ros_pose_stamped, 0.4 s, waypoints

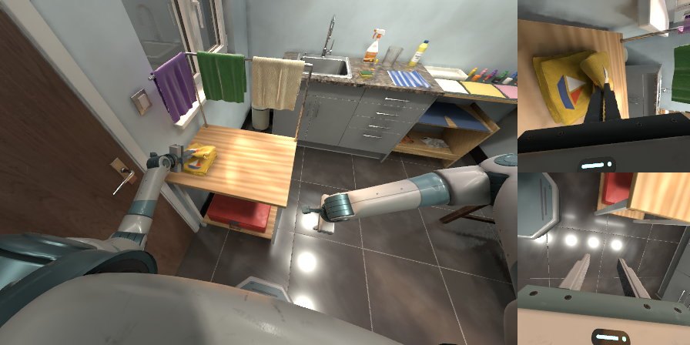R 473 -152 911, 26 0 -97, 97 1 26, 60. L 702 548 916, 83 0 -55, 55 0 83, 5. Base. Head 14 52. Camera 128 20 1619, 59 15 -79, 24 -97 0
right_pose: {position: {x: 0.4734, y: -0.1521, z: 0.9108}, orientation: {x: 0.697, y: 0.706, z: 0.092, w: 0.093}}
right_gripper: {position: 0.0605}
left_pose: {position: {x: 0.7017, y: 0.5479, z: 0.9164}, orientation: {x: 0.624, y: 0.623, z: 0.335, w: 0.333}}
left_gripper: {position: 0.0048}
base: {forward: 0.0000, left: 0.0000, turn_left: 0.000}
head: {pan: 0.246, tilt: 0.907}

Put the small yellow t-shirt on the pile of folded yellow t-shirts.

right_pose: {position: {x: 0.4735, y: -0.1523, z: 0.9108}, orientation: {x: 0.697, y: 0.705, z: 0.092, w: 0.093}}
left_pose: {position: {x: 0.6811, y: 0.5480, z: 0.8942}, orientation: {x: 0.609, y: 0.608, z: 0.361, w: 0.359}}
left_gripper: {position: 0.0000}
head: {pan: 0.249, tilt: 0.907}
